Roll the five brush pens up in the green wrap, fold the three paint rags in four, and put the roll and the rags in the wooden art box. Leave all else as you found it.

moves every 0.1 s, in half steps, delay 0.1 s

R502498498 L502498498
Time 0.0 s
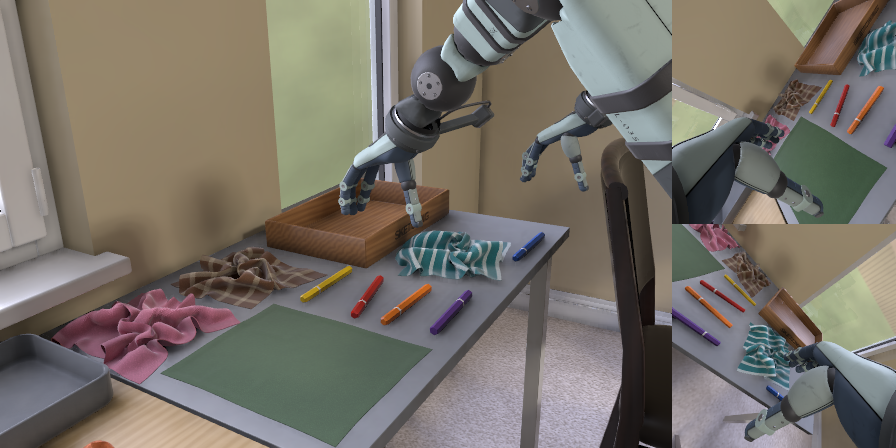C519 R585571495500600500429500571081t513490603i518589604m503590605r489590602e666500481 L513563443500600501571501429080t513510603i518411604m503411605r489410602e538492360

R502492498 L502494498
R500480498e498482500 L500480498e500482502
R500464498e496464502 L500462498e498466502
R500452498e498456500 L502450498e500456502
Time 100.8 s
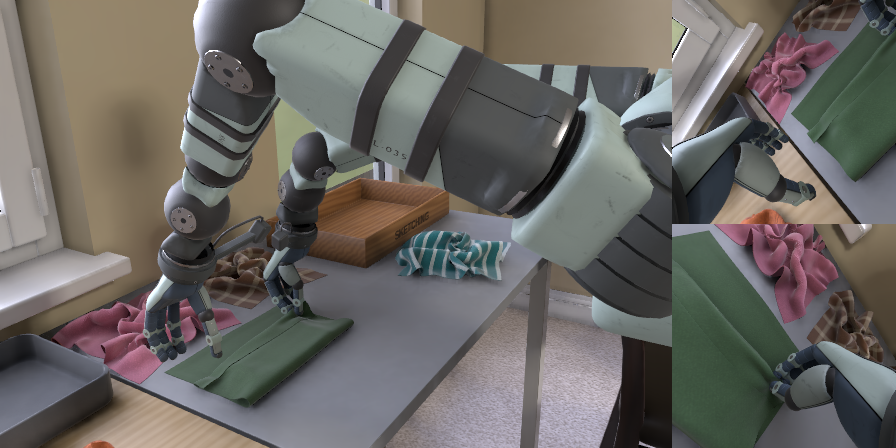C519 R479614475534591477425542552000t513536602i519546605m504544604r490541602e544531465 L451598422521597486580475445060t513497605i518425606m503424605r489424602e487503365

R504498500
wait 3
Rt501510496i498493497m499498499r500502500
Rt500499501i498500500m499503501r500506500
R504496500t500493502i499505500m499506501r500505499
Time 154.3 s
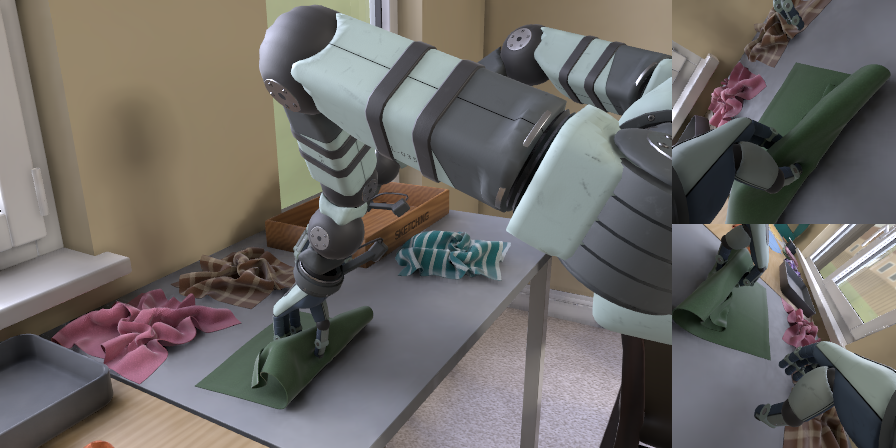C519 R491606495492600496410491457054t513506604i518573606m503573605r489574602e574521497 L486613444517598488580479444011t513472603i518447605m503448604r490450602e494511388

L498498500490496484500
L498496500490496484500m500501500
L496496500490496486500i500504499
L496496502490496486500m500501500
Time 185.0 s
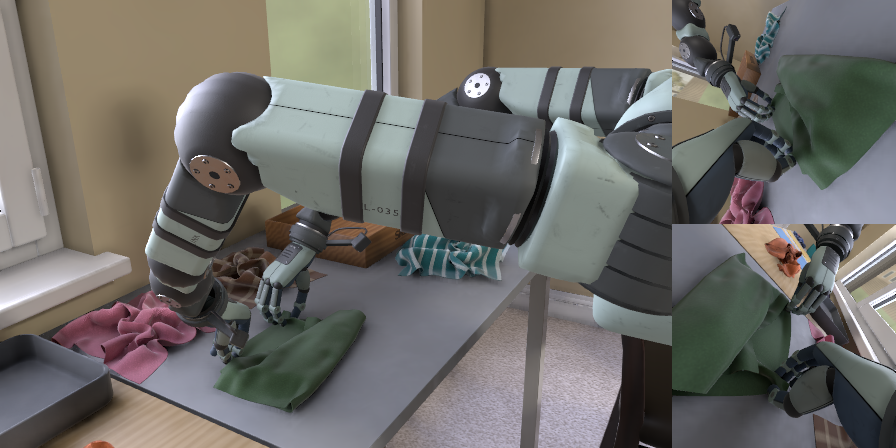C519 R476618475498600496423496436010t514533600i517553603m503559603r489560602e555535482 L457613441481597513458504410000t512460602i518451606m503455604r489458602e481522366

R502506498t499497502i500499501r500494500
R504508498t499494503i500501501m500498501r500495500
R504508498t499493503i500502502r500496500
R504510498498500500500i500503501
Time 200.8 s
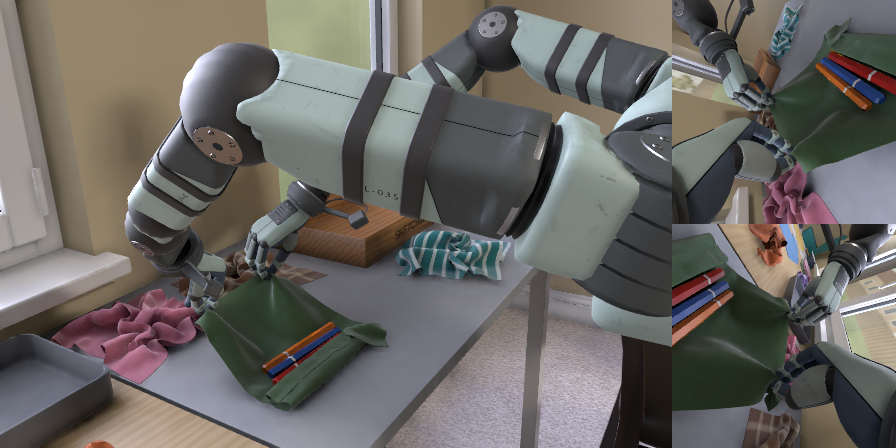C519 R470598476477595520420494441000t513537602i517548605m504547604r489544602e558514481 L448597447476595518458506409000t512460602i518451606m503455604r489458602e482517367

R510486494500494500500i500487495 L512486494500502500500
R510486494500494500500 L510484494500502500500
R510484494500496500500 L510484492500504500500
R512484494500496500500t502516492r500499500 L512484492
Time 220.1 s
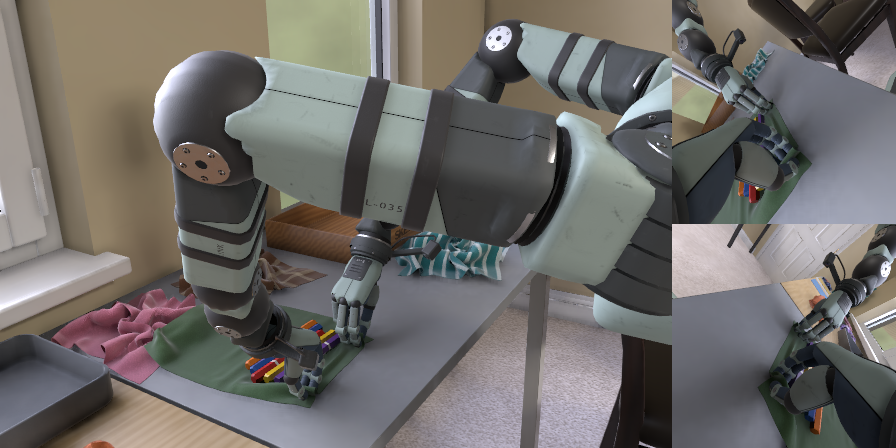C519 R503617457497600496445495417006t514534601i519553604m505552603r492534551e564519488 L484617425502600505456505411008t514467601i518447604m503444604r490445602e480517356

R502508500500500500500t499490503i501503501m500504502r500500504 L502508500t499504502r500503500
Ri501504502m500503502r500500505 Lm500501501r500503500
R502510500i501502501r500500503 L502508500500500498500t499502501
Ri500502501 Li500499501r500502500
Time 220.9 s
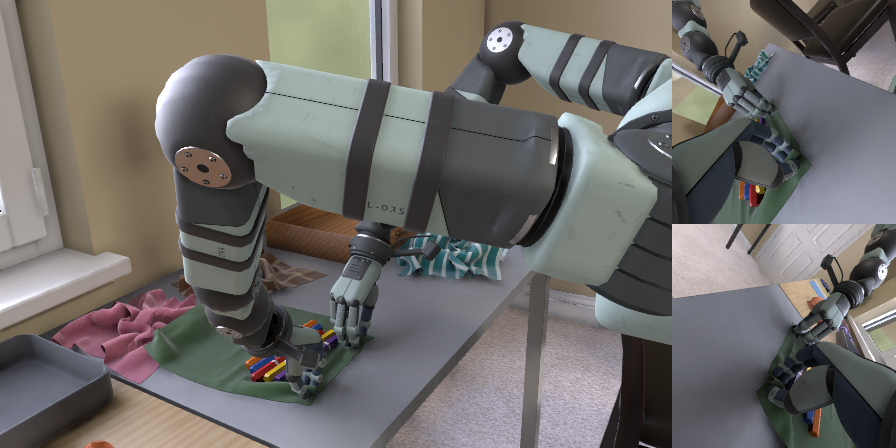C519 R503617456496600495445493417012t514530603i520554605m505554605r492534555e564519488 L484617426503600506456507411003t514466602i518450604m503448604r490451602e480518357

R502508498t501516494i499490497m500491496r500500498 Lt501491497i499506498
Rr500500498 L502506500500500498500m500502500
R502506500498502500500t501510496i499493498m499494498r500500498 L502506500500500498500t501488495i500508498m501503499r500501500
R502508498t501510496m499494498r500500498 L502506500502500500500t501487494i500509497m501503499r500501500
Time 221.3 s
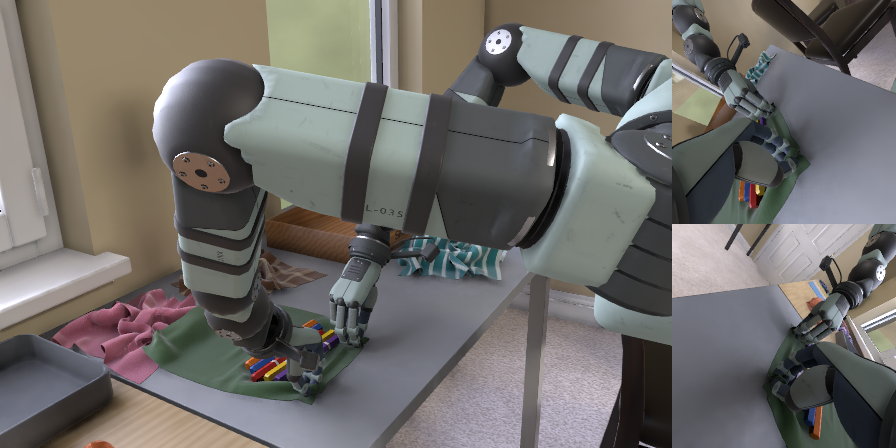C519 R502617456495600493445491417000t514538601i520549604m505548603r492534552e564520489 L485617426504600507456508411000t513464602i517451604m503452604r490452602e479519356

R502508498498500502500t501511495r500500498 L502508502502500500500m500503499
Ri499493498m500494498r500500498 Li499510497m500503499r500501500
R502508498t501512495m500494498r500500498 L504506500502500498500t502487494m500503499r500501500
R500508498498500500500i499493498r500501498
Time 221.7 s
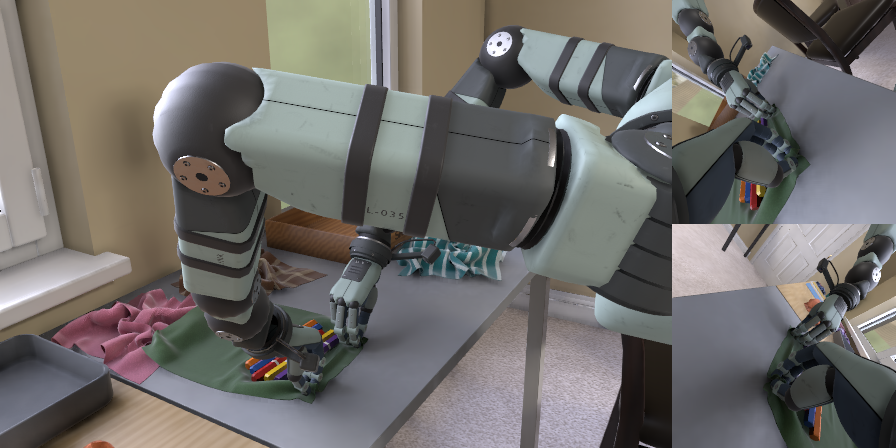C519 R502617456494599492445490417000t514538601i519548604m505547603r492534550e564521489 L485617427504600509456510411000t513464602i517452604m504453603r490453602e479519356

Ri499493498r500501498 L502508500t502486494m500503499r500501500
Rt501513494m500493497 Li500510496r500501500
Ri498492497r500501499 Lm500503499
Rr500501499 Li500511496r500501500
Lt502485493
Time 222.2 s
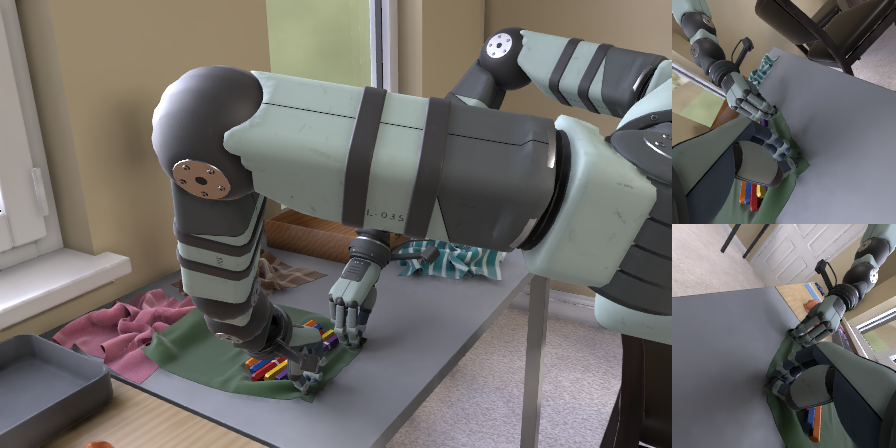C519 R502617455493599491445488417000t514538601i519547604m506546604r491536547e564522489 L485617427505599510456511411000t513464602i517452604m504453604r490455602e479520356

Lm500503499
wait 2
R504506500 L502504498
R504502498 L504500496
R506496498 L504496496r500501500
R508492496 L506492496m500503499
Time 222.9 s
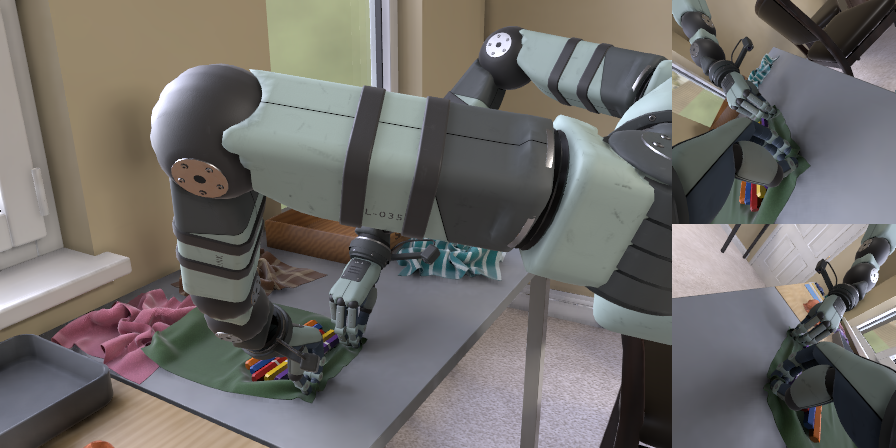C519 R502617455494599491445489417000t514538601i519547604m506546604r491536547e564521489 L485617427505599510456511411000t513464602i517452604m503454604r490455602e479519356

R510488496 L508488496
R510488494 L508488494
R510492494 L508490494
R512494492 L510494492m501503498
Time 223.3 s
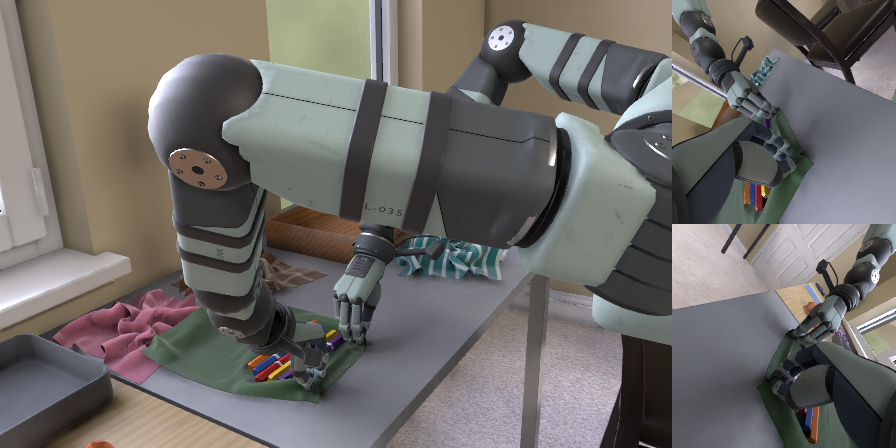C519 R504615454494599491445489417000t514538601i519547604m506546604r491536547e565518490 L486615426505599510456511411000t513464602i517452604m503454604r490456602e479517354

R518494487500502500500 L516496490500502500500
R524494485 L520494485
R527496483 L525494483
R529496479500502500500 L527496481500502500500
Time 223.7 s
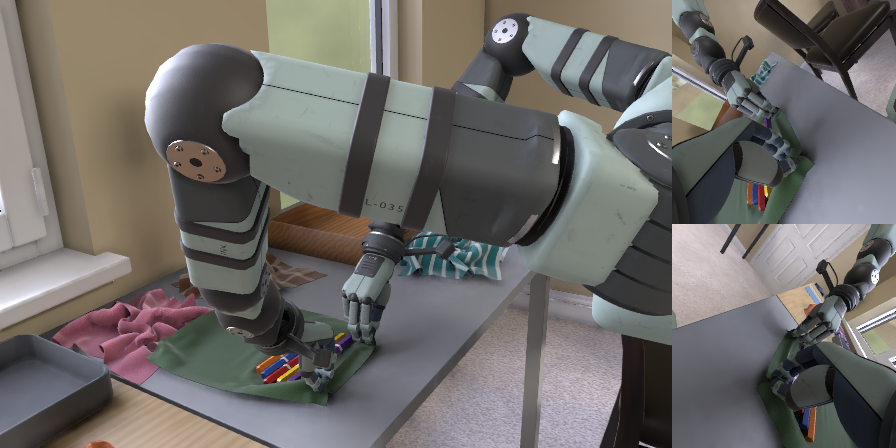C519 R508614452494599491444489418000t514538601i519547604m506546604r491536547e567516490 L489614423505599509455511411000t513464602i517452604m504454604r490456602e480516353

R533496477 L529496479
R535496477500502500500 L531496477500502500500
R533496475500502500500 L533496477500504500500
R533496475 L531496477
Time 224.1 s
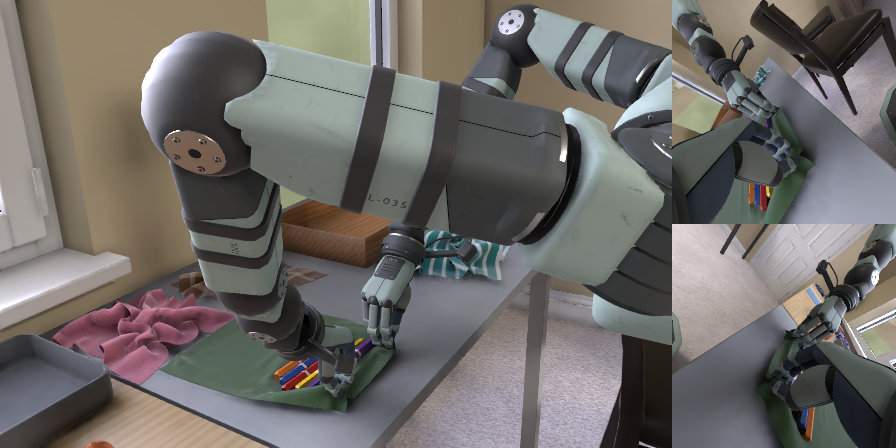C519 R515614447494599491443489418000t514538601i519547604m506546604r491536547e569514491 L496613419505599509453511412000t513464602i517452604m504454604r490456602e480514350

R533496477500502500500 L529498477500502500500
R531498479 L527498479500502500500
R529498481 L525496483
R525498483500502498500 L524498485500502500500
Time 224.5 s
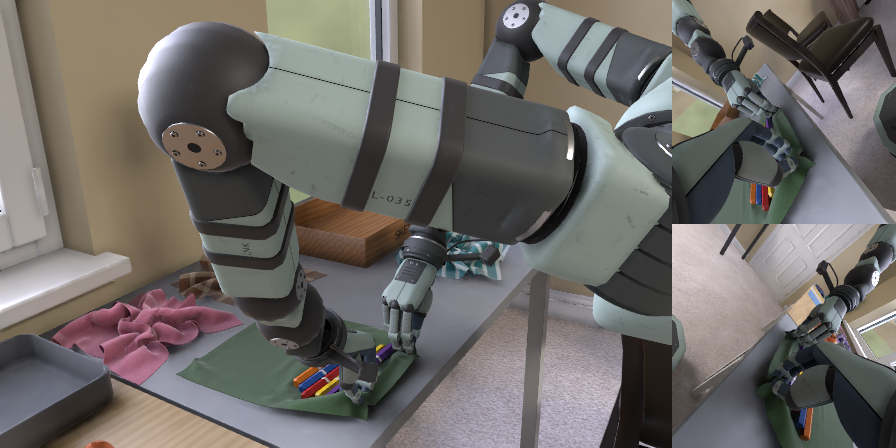C519 R521613442494599491442489419000t514538601i519547604m506546604r491536547e570512491 L502613414505599509452511413000t513464602i517452604m504454604r490456602e481512347

R518498487 L518498487
R512498492 L512498492
R508498494 L508500496
L504500498
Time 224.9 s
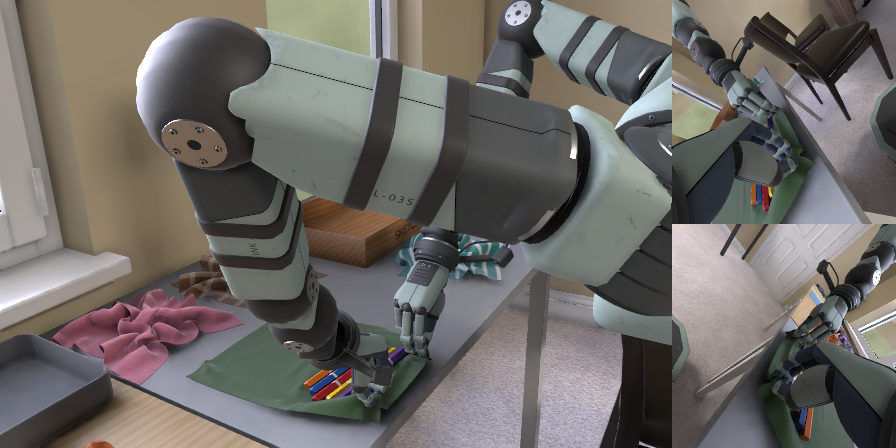C519 R525613440494599491442490420000t514538601i519547604m506546604r491536547e571511491 L505613412505599509451511413000t513464602i517452604m504454604r490456602e481512346

R502500500
hold
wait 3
R500500500
hold
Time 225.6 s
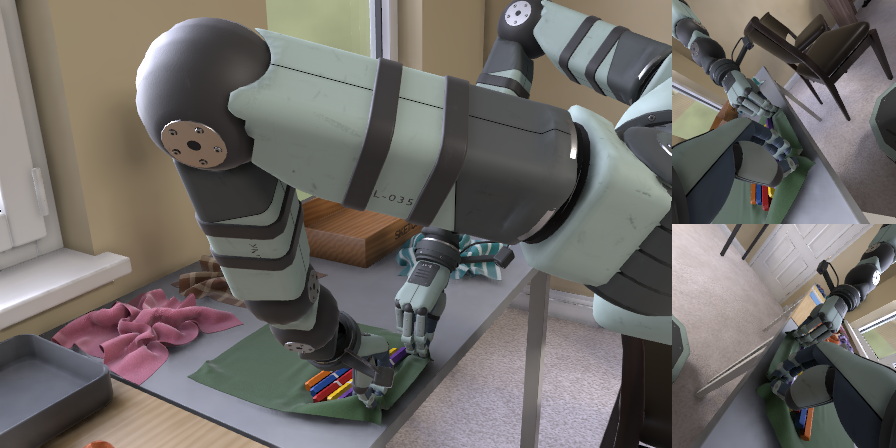C519 R525613440494599491442490419000t514538601i519547604m506546604r491536547e571511491 L505613412506599509451511413000t513464602i517452604m504454604r490456602e481512346

hold
hold
R500494500498500498500 L500494500498502498500
R496490502496500496500 L498490502496502494500
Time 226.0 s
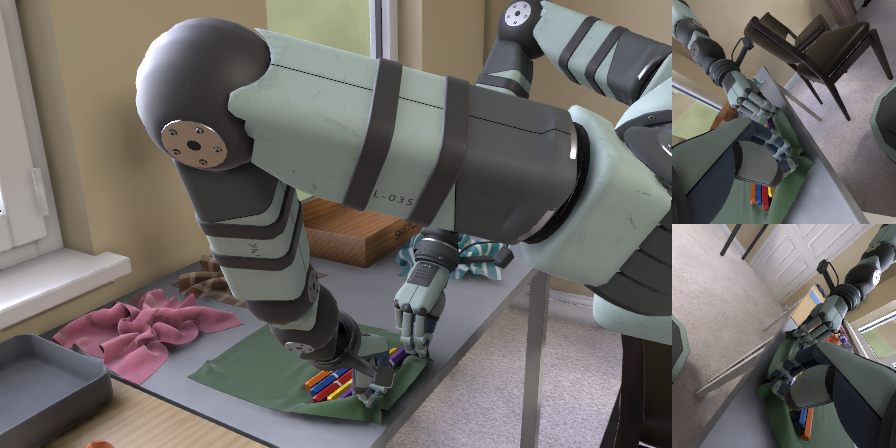C519 R525613440495599491442490420000t514538601i519547604m506546604r491536547e571511491 L505613412506599509451511413000t513464602i517452604m504454604r490456602e481512346

R494488506496498494500 L496488504496502492500
R494486506494498490500 L494486504494504492500
R492484506494500490500 L492486506492504492500
R492486506494500490500 L492486506492502490500
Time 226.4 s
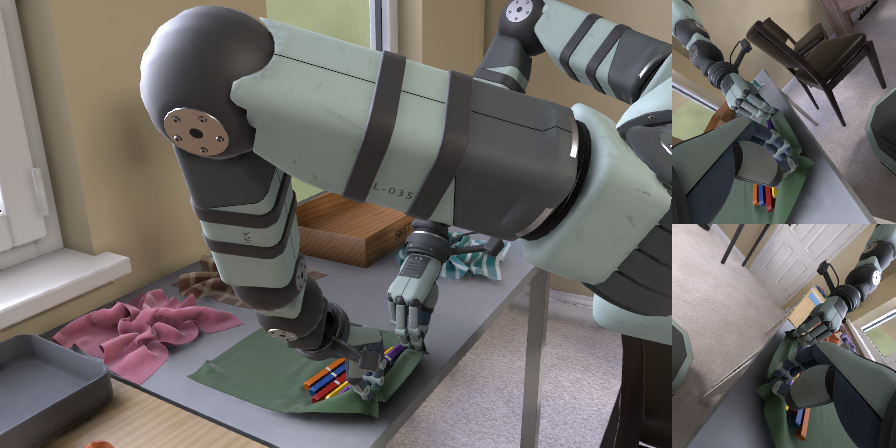C519 R523610441501599487442490419000t514538601i519547604m506546604r491536547e571510491 L504610413512599505450510414000t513464602i517452604m504454604r490456602e481510347

R490488508494498490500 L492488506494502490500
R488490508494498490500 L490490508494502490500
R488492508494498490500 L488490510494502490500
R486492510494498490500 L486490510494504492500
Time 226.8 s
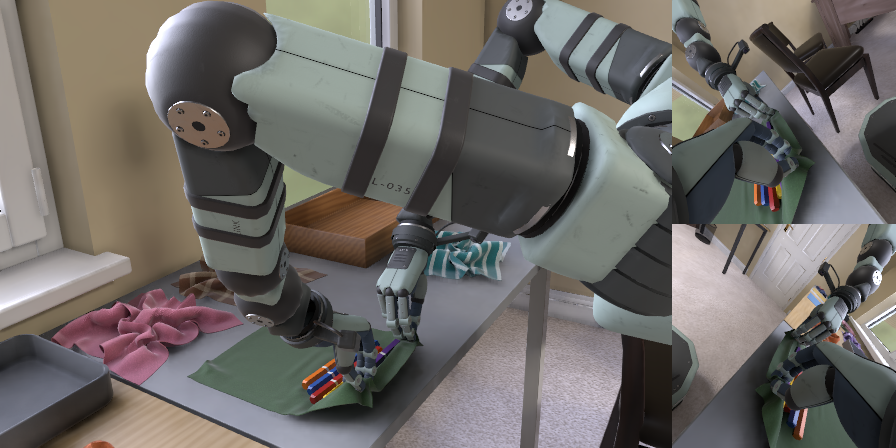C519 R521608442508598483442491419000t514538601i519547604m506546604r491536547e571509490 L502608415519598499449509414000t513464602i517452604m504454604r490456602e482510349

R486492510496500490500 L484492510492504492500
R486492510496500490500 L486492510492502490500
R488492510496498492500 L488492510494502492500
R488494508496498492500 L488494508496502494500
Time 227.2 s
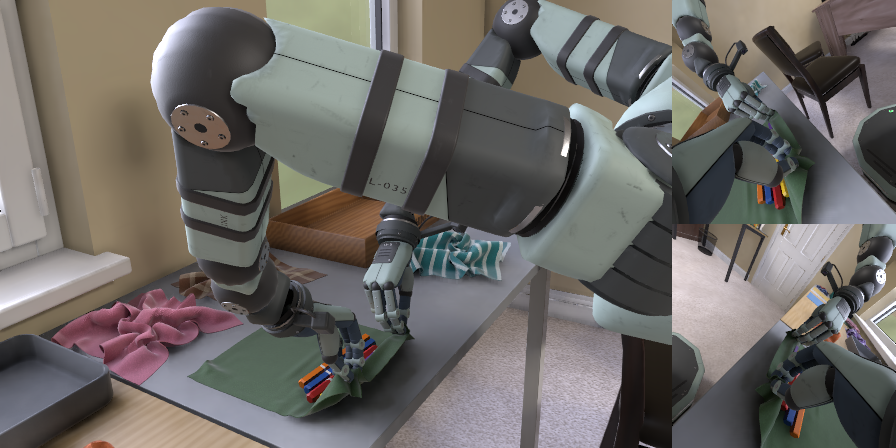C519 R518606445516596479441492419000t514538601i519547604m506546604r491536547e569510490 L498606417526596493448508415000t513464602i517452604m504454604r490456602e481510352

R490496506496500494500 L490496506496500496500
R494498504 L494498504498500496500
L498498502
R502498500500500500500
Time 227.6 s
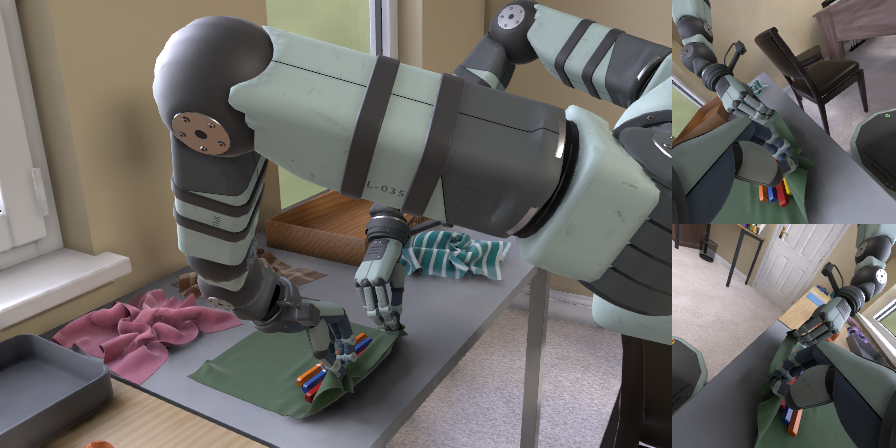C519 R516606446519595477441493419000t514538601i519547604m506546604r491536547e568512489 L496605418529595491448508415000t513464602i517452604m504454604r490456602e481512354

hold
hold
hold
hold
Le507490522
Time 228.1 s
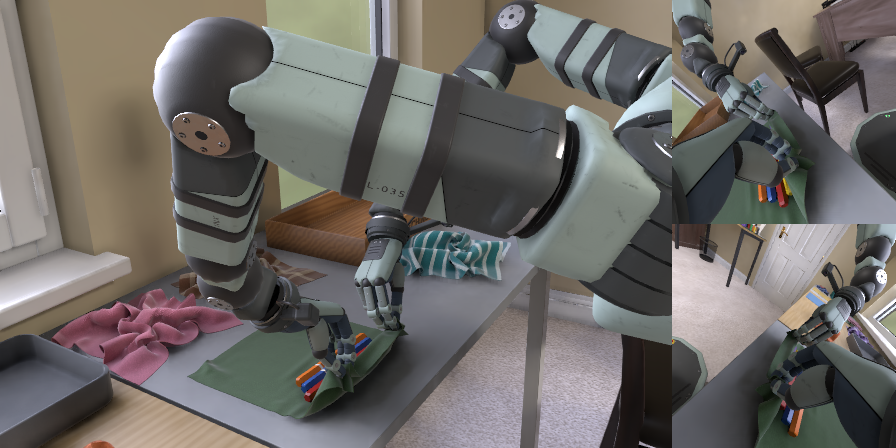C519 R516606446520595477441493419000t514538601i519547604m506546604r491536547e568512489 L496605418529595491448508415000t513464602i517452604m504454604r490456602e481512354

R502498498 Le513482542
Le517480547
Le517484547
Le518490549
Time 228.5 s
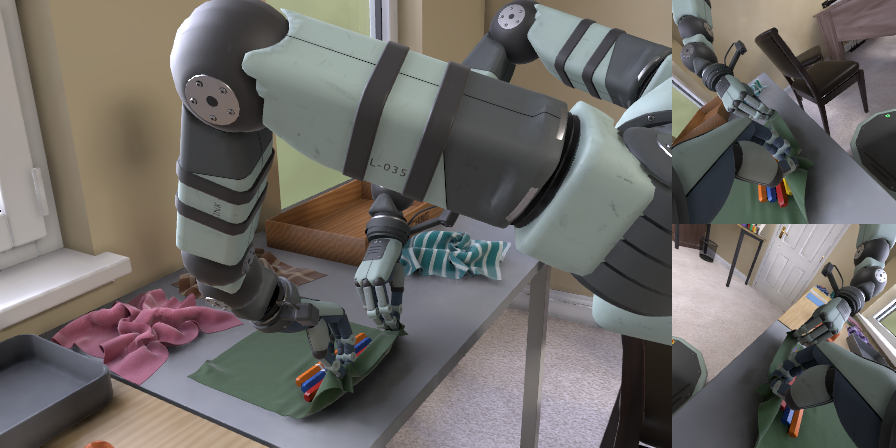C519 R516606446520595477441493419000t514538601i519547604m506546604r491536547e568512489 L496605418529595491448508415000t513464602i517452604m504454604r490456602e484508361

Le520494549
Le519498547
Re492500494
Re484492484
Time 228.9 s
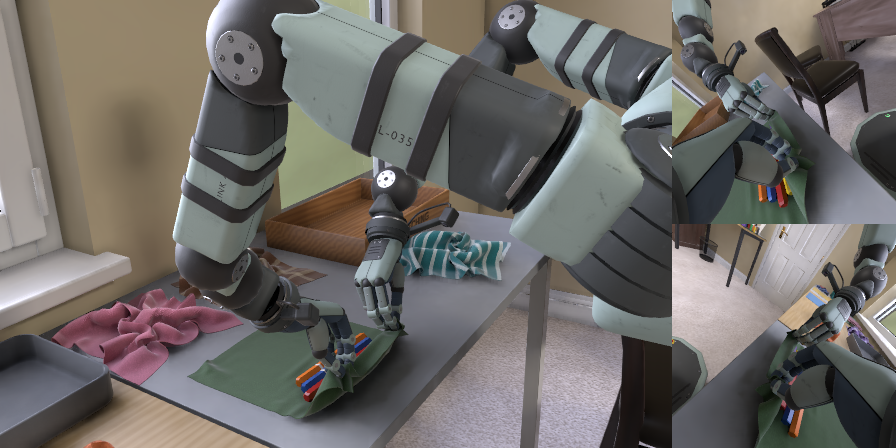C519 R516606446520595477441493419000t514538601i519547604m506546604r491536547e568512489 L496605418529595491447508415000t513464602i517452604m504454604r490456602e488506372

Re477488477 L500500498500500500500
R500498498e477490475
R498498502498500498500e484500484 L500498500498500498500
R498498504494498494500 L498496504496500494500
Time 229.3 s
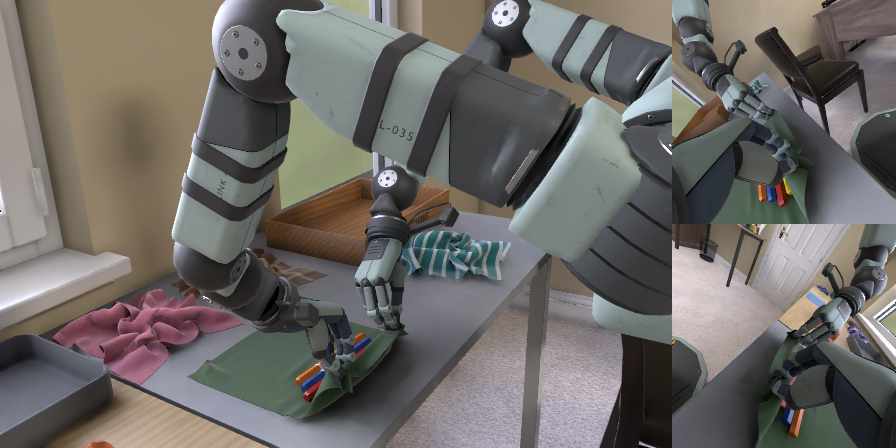C519 R515606446520595477441493419000t514538601i519547604m506546604r491536547e564509484 L496606418530595491448508415000t513464602i517452604m504454604r490456602e488506372

R496498504492498490500 L496498506492502490500
R492498506492500486500 L492498506490502488500
R492498506490500484500 L490498506490500486500
R492496506490498484500 L490498506490502484500
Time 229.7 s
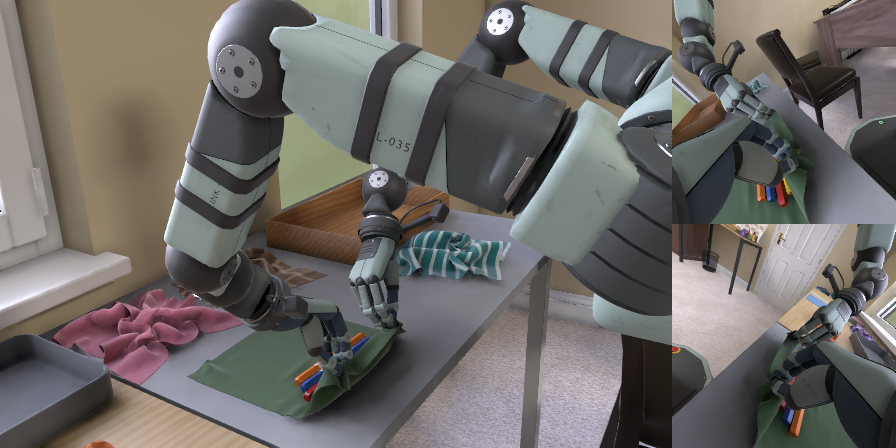C519 R514605447527592472441493419000t514538601i519547604m506546604r491536547e563513485 L495605419535592485447507415000t513464602i517452604m504454604r490456602e487509372

R490496508490498484500 L492498506487502482500
R490498506487498482500 L492500506487502482500
R492500506487500482500 L492500506490502484500
R492500506490500484500 L492500506490500486500
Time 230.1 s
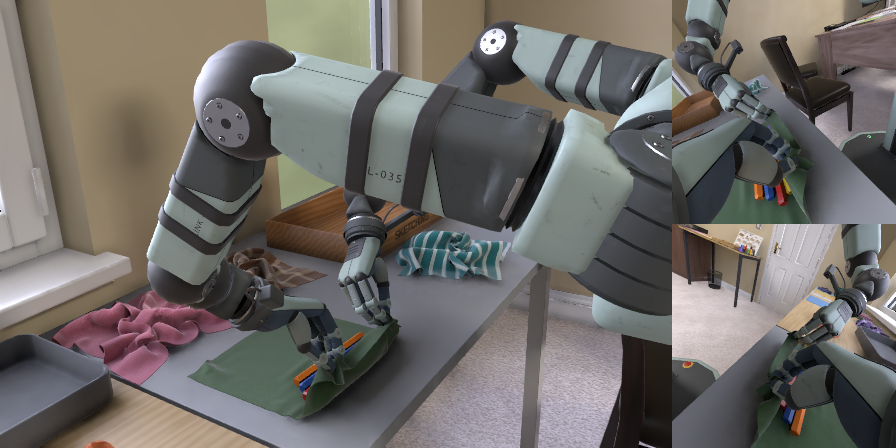C519 R512605449540584464442494419000t514538601i519547604m506546604r491536547e561523487 L493605421548584476447506416000t513464602i517452604m504454604r490456602e482520371

R492500506490498484500 L492500506488500486500
R492502506490498484500 L494500506488500484500
R492504504490500484500 L492502506487502482500
R492502504487500482500 L492504506487502482500
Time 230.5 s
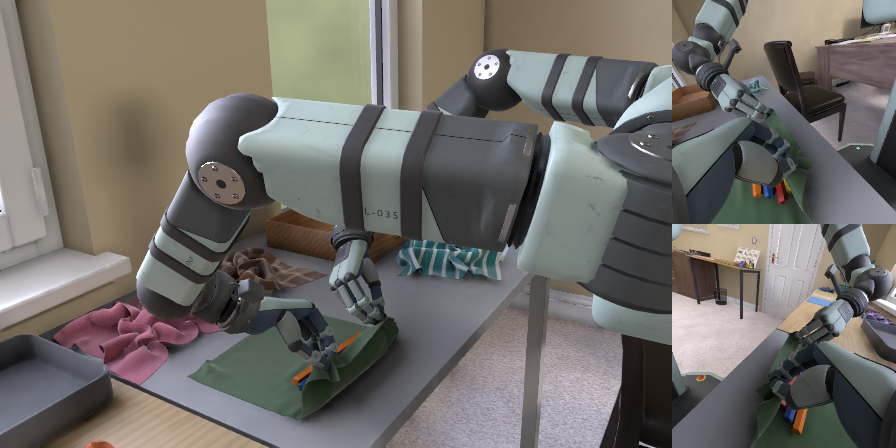C519 R510605450549577459442494419000t514538601i519547604m506546604r491536547e559530487 L491605422556577470447505415000t513464602i517452604m504454604r490456602e481528370

R494502506487498482500 L492504506490500484500
R494504506490498484500 L494502504490500484500
R494502504492500486500 L496502504490502486500
R496502502492500486500 L496502504490502488500
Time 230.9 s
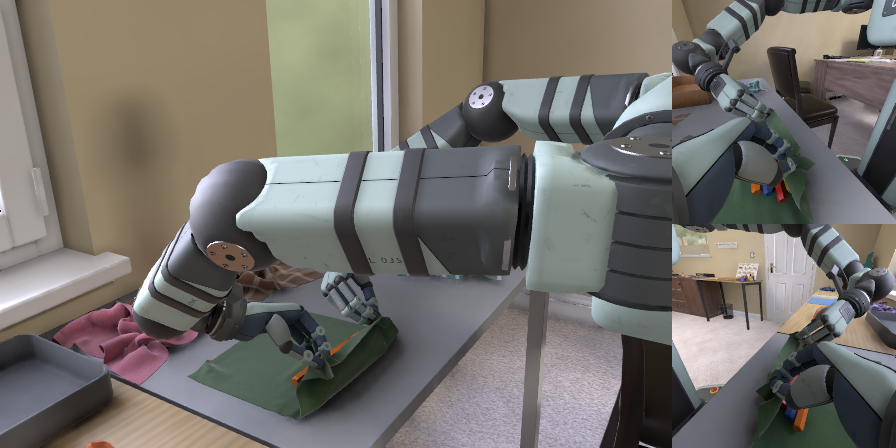C519 R508605451559566453441495419000t513538601i519547604m506546604r491536547e558541485 L489605423565566463447505415000t513464602i517452604m504454604r490456602e480541370

R498502502494500490500 L500500504492500490500
R500500500496500494500 L500500500496500492500
R502498498498500496500
hold
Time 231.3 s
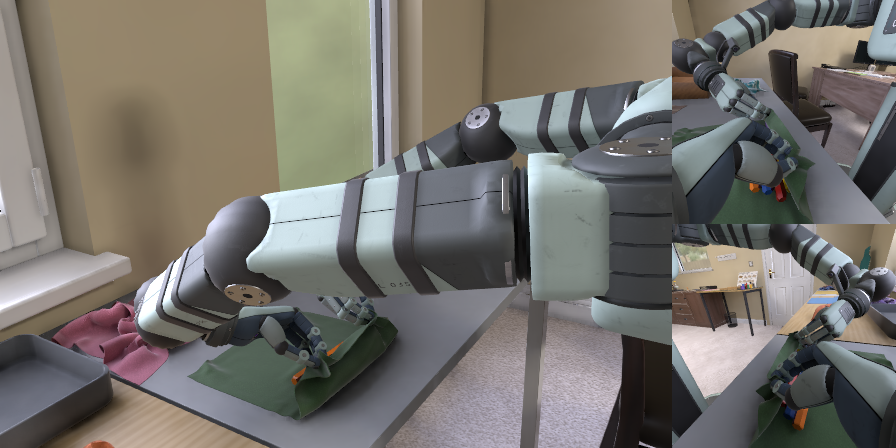C519 R507605452564559450441496419000t513538601i519547604m506546604r491536547e556548482 L488606424570558459447504415000t513464602i517452604m504454604r490456602e482548372

R502498500
R502498500
hold
hold
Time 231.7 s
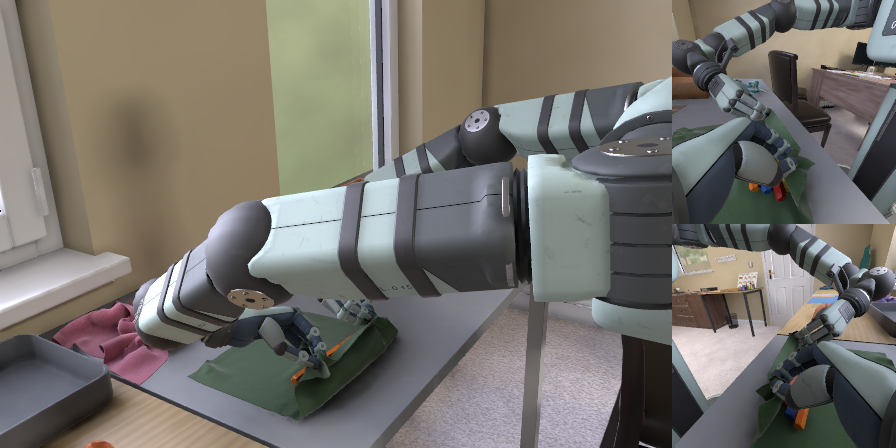C519 R507605452564558450441496419000t513538601i519547604m506546604r491536547e556549482 L488606424570558459447504415000t513464602i517452604m504454604r490456602e482549372

hold
hold
R504498498
hold
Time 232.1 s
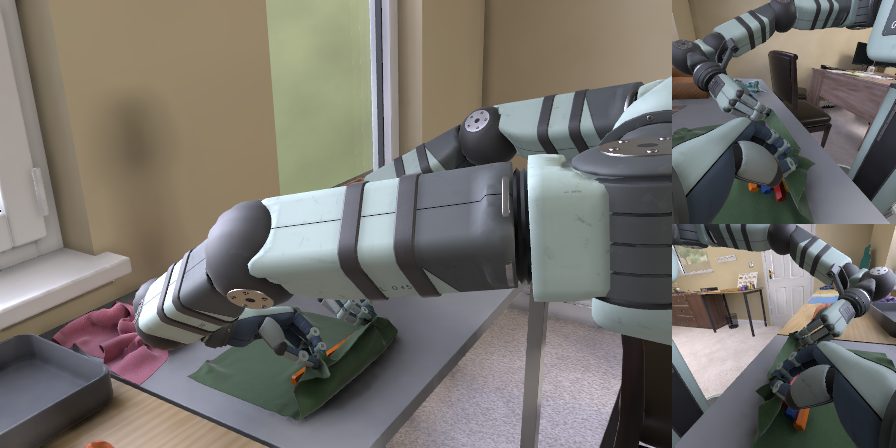C519 R507605452564558450441496419000t513538601i519547604m506546604r491536547e556549482 L488606424570558459447504415000t513464602i517452604m504454604r490456602e482549372

hold
hold
hold
L504498500
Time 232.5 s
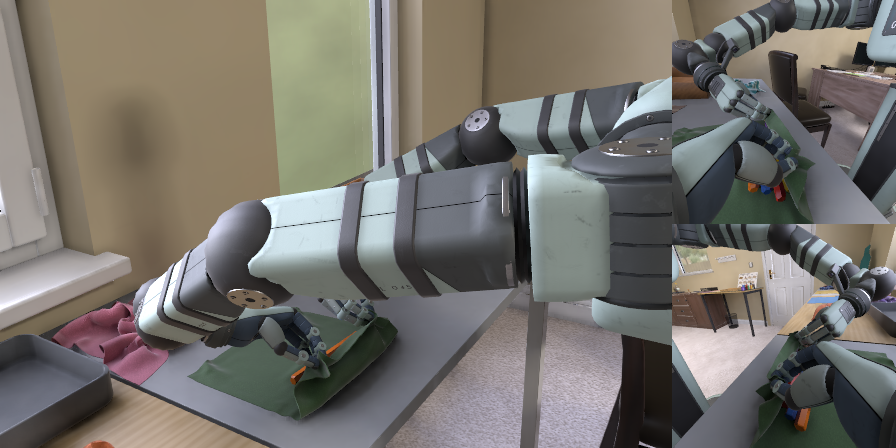C519 R507605452564558450441496419000t513538601i519547604m506546604r491536547e556549482 L488606424570558459447504415000t513464602i517452604m504454604r490456602e482549372

Le506522506
Le508532508
Le510532508
R504496498
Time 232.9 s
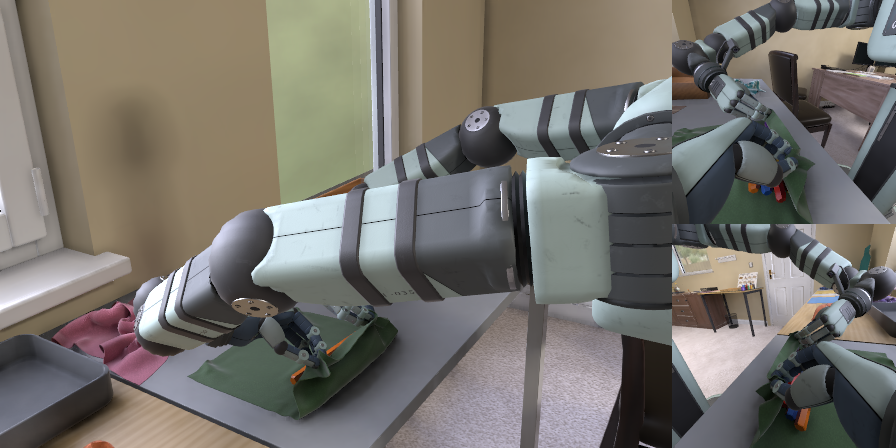C519 R507605452564558450441496419000t513538601i519547604m506546604r491536547e556549482 L488606424570558459447504415000t513464602i517452604m504454604r490456602e483551372

Re498520494
hold
R504500498e498530488
Re498530486 L502498498
